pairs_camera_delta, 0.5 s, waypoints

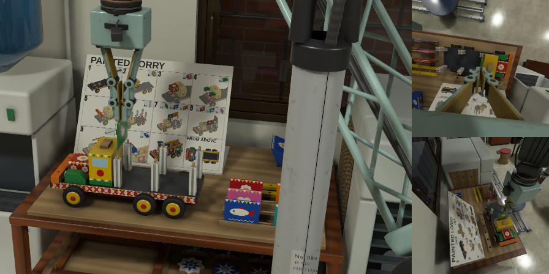R -195 -60 1410, -5 92 40, -99 -10 12, 3. Camera 756, 4 -92 -40

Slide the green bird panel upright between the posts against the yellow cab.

position x=+0 y=+19 z=+5 rotation rx=+0.1 ry=+0.2 rz=-0.5 grip=-3
